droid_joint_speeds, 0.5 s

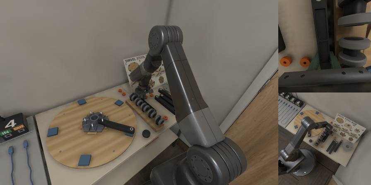R joints 1 62 72 0 46 166, 642 -71 6, 0 0 -100, -23 97 0, 29. Torso joints 462. Base. Camera 14 311 641, 69 -39 -61, -43 -90 9

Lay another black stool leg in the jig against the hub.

[0.00, -0.13, 0.01, 0.00, 0.12, 0.00, 0.86, 0.000, 0.000, 0.000, 0.000]
